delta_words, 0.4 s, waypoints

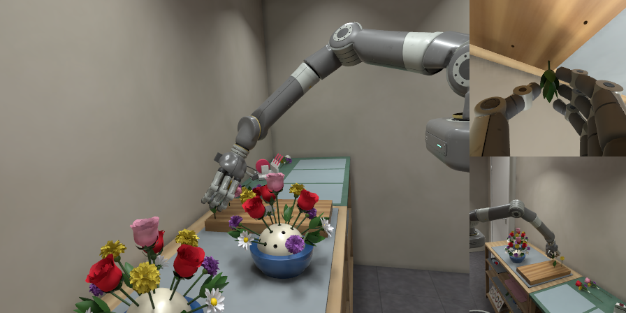R -103 316 1065, -56 82 -13, 17 -4 -98, 27, tips 0 -23 174, 30 21 177, 0 27 178, -30 21 177. Base. Camera 426, -1 16 99, 100 9 0

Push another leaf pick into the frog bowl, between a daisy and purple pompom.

R up 24 close 16t500508497i500497499m500489497r500497499 B500500500
